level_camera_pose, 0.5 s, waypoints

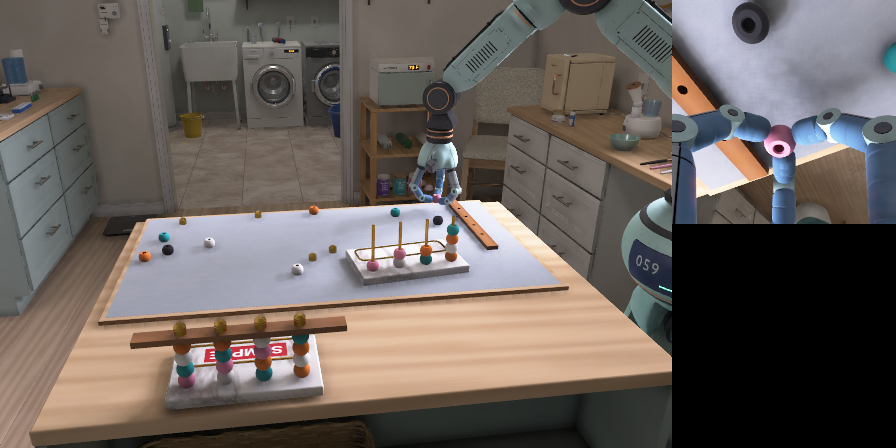R 231 481 1298, -1 100 0, -65 -1 76, 18, tips 0 -20 132, 13 8 132, -14 8 132. Base. Camera 516, 0 38 92, 100 1 0
R558620574499600500435499576018t500500500i500500500m500500500 B500500500

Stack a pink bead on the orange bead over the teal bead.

R548605531500600500414500551003t500503498i499498499m501498499
